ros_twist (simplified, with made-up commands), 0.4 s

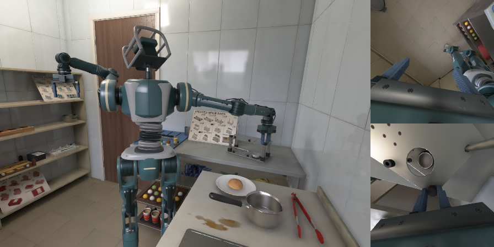R -18 -769 142, 0 0 -100, -4 -100 0, 25. L 154 472 425, 0 0 -100, 0 -100 0, 110. Base. Camera -1057 14 519, 95 -21 -22, -21 -98 3

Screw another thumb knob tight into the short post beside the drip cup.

right_twist: {linear: {x: 0.000, y: -0.001, z: 0.000}, angular: {x: 0.00, y: 0.00, z: -2.05}}
right_gripper: {position: 0.000}
left_twist: {linear: {x: 0.000, y: 0.000, z: 0.000}, angular: {x: 0.00, y: 0.00, z: 0.00}}
left_gripper: {position: 0.110}
cmd_vel: {linear: {x: 0.000, y: 0.000}, angular: {z: 0.000}}
